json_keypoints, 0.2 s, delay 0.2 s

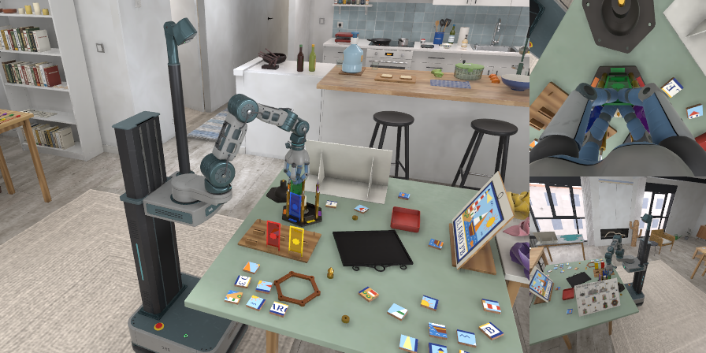R 460 282 954, -1 1 -100, 100 2 -1, 6, tips 0 -12 156, 12 0 156, 0 13 157, -13 0 157. Base. Camera 950 -1283 1801, -34 82 -45, 92 38 0
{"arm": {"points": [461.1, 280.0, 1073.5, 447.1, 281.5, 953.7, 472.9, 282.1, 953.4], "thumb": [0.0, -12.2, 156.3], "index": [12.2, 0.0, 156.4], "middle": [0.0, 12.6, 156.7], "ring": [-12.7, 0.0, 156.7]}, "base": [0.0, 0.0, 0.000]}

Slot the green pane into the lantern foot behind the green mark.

{"arm": {"points": [461.4, 280.0, 1062.8, 450.3, 281.5, 942.9, 470.3, 281.9, 942.8], "thumb": [0.0, -3.1, 151.3], "index": [-4.2, 0.0, 147.1], "middle": [0.0, -4.2, 147.0], "ring": [4.1, 0.0, 147.0]}, "base": [0.1, 0.0, 0.000]}
